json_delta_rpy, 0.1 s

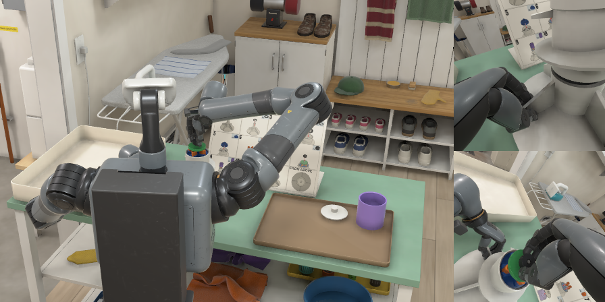R 568 -39 257, 0 0 -100, 87 50 0, 21, tips 16 28 123, 25 65 124, 6 66 125, -13 42 58. L 597 39 38, -16 -44 -88, -94 34 0, 0, tips 17 -39 123, 24 -54 124, 6 -55 124, -13 -55 120. Base. Camera -1220 -272 1161, 88 7 -46, 8 -100 1

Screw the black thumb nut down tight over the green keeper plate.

{"right": {"rotation": {"roll": -0.1, "pitch": 0.0, "yaw": -11.8}, "grip": 0.06, "thumb": {"thumb_x": 0.0, "thumb_y": 1.2, "thumb_z": -0.9}}}
